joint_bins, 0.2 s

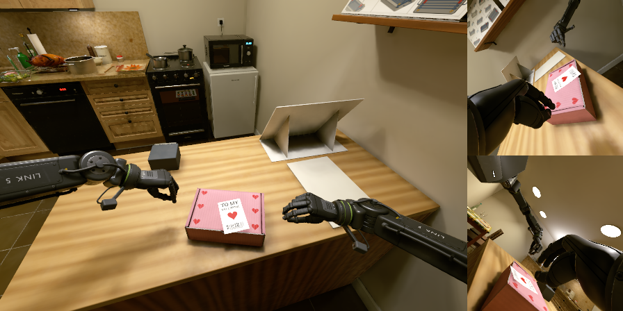R joints 23 70 -48 105 -10 52 64, 413 -172 989, 18 79 -58, 4 58 81, 14, tips 13 26 104, 20 52 105, 5 52 105, -8 34 56, -18 33 50. L joints 108 57 -124 107 -46 29 126, 491 152 999, 7 -19 -98, -31 93 -20, 0, tips 13 -39 101, 23 -45 106, 4 -41 105, -8 -34 52, -18 -33 47. Torso joints 754. Base. Head -4 39. Camera 136 -5 1436, 78 -5 -63, -7 -100 0

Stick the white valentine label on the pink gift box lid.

166 114 105 120 86 110 177 26 128 129 128 128 126 128 128 126 128 128 128 128 128 128 128 133 96 122 126 121 122 147 121 128 140 128 128 118 128 129 118 128 128 128 129 128 129 129 128 128 128 128 128 128
